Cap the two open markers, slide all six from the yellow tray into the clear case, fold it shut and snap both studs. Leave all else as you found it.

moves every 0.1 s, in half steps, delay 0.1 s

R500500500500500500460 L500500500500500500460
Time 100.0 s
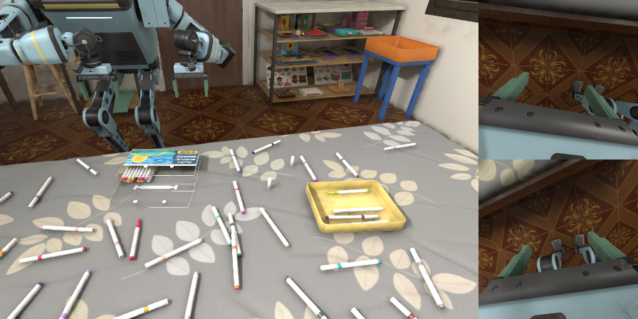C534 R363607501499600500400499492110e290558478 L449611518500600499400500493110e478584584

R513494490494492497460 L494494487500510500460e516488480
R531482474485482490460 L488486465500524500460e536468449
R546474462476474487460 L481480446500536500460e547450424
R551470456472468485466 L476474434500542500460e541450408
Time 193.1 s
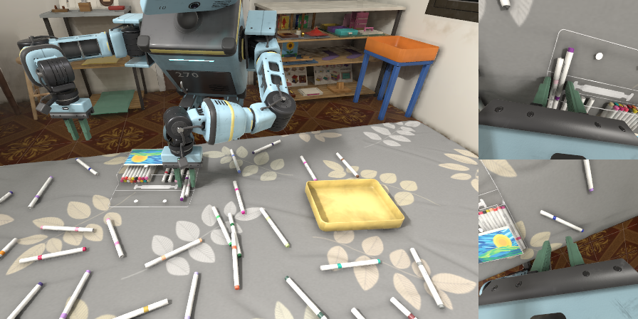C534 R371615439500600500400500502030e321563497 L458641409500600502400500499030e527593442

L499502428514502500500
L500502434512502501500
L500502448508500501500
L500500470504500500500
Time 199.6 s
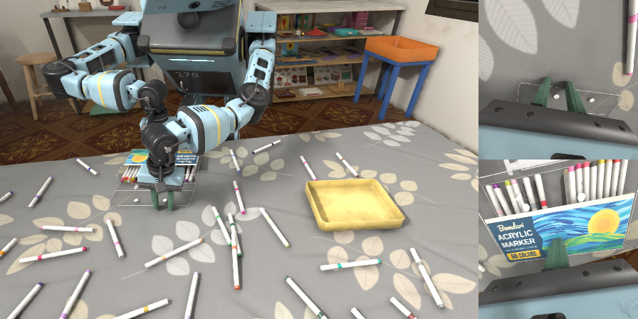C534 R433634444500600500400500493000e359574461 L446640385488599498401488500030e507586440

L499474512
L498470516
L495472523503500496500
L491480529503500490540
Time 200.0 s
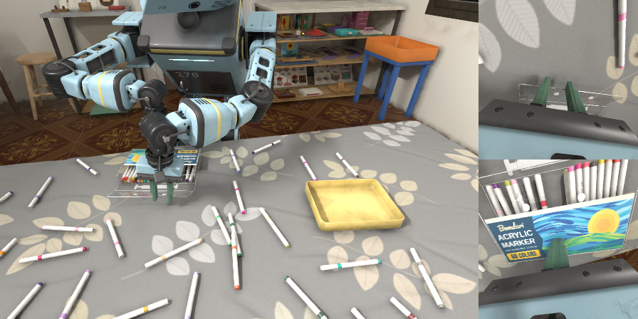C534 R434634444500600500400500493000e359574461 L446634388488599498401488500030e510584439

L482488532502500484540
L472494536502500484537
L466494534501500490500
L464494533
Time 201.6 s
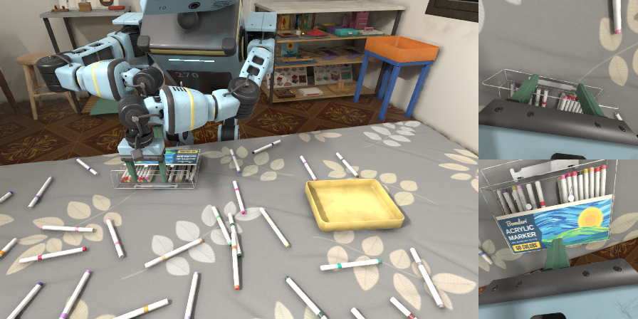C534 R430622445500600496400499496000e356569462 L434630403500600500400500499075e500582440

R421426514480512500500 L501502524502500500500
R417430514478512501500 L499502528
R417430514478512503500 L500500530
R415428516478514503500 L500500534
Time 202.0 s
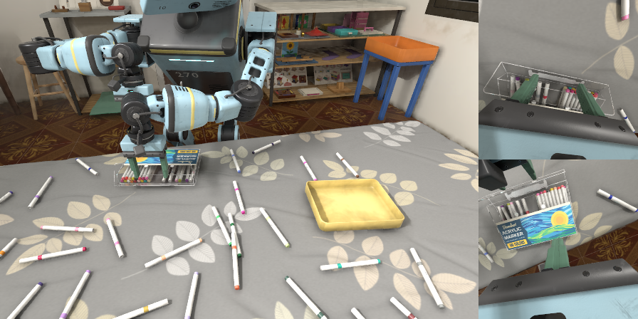C534 R413606448499598480400500504000e341559472 L434630408500600500400500499075e502584440

R419432516480514500500 L500502534
R437448512484510502500e451472562 L500502534
R461466507490506501500 L500502532
R480484502494502501500 L500502532
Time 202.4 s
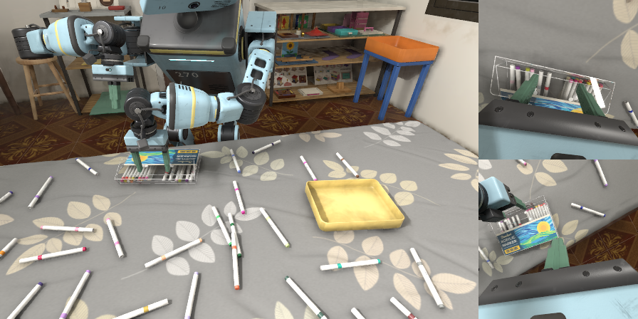C534 R398593451496594467401500513000e328553487 L434630416500600500400500499075e505586441

L500502532
L499502528
L501504524
L500506520
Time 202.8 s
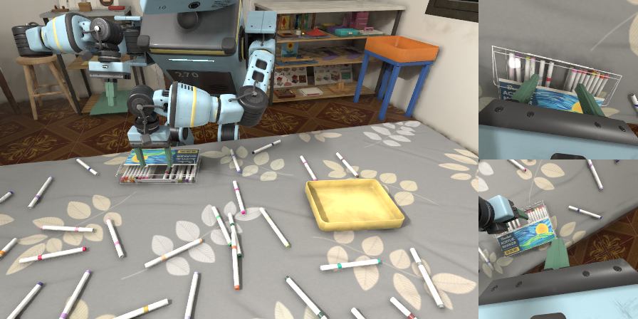C534 R397592451496594466401500513000e326552490 L434631422500600500400500499075e506588441

L500508518
L499510510
L500512504
L500508500
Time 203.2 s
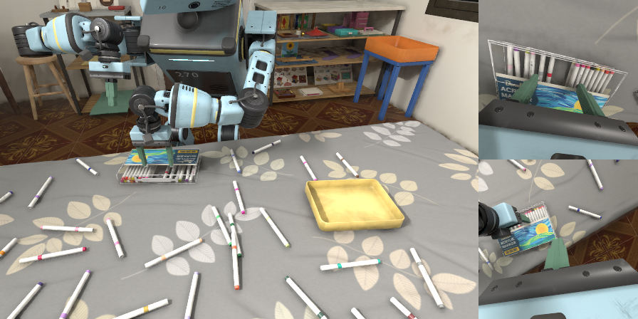C534 R397592451495594466401500513000e326552490 L434632425500600501400500499075e507590442

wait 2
L500506498
L500510498
L500514500
L500518500
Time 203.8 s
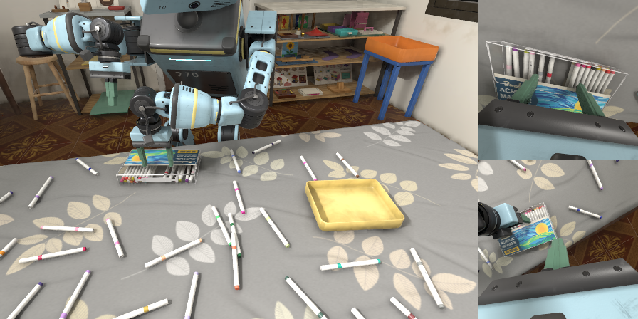C534 R397592451495594466401500513000e326552490 L434633425500600501400500500074e507591442

L500522500
L502522500
hold
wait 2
L502492500e499490494
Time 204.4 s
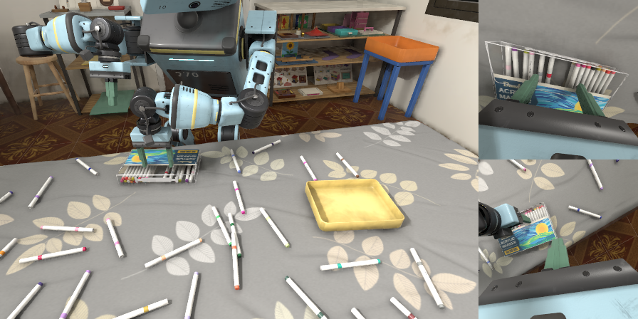C534 R397592451495594466401500513000e326552490 L433633425500600500400500500074e507591442

L502460500e502462486
L506426501e511428474
L517410506e521416473
L529404511e533408476
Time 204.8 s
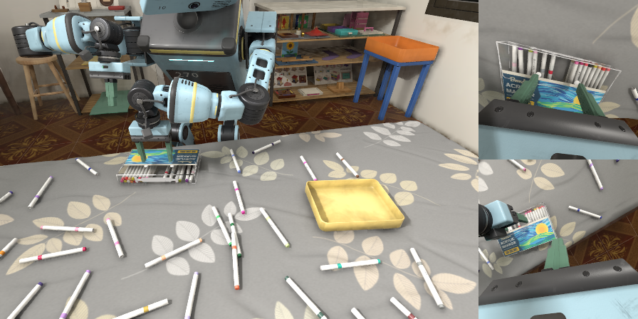C534 R397592451495594466401500513000e326552489 L434626425500600501400500499075e508583439

L536404514e536404482
L532416512e535416490
L525436509e524430495
L515466506e512458499
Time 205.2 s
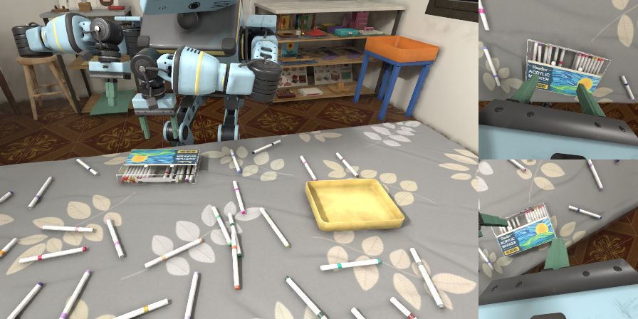C534 R397592451495594466401500513000e326552489 L441606428500600500400500499075e516564435

hold
L500500500
hold
hold
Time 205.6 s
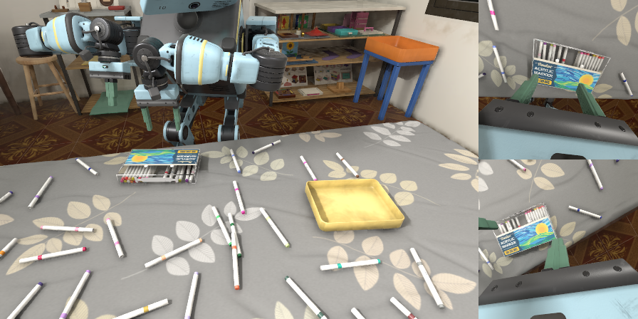C534 R397592451495594466401500513000e326552489 L443602429500600501400500499075e518559435

hold
hold
hold
hold
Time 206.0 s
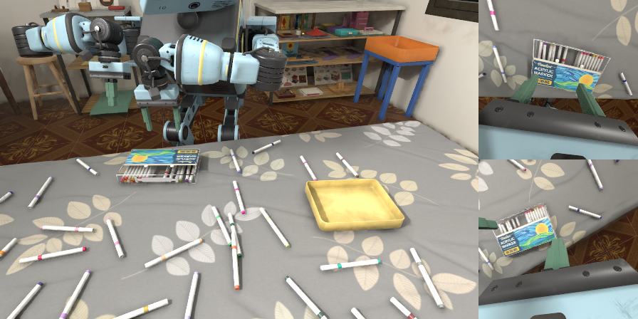C534 R397592451495594466401500513000e326552489 L443602429500600501400500499075e518559435

hold
hold
hold
hold
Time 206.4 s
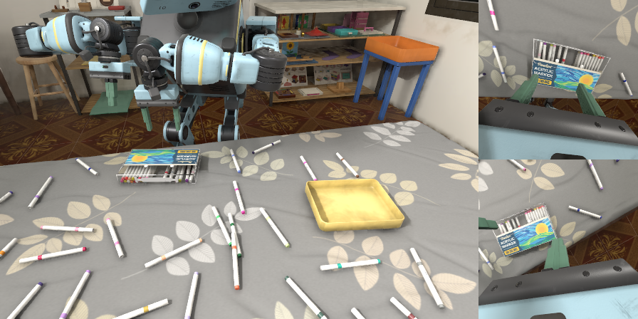C534 R397592451495594466401500513000e326552489 L443602429500600501400500499075e518559435

done
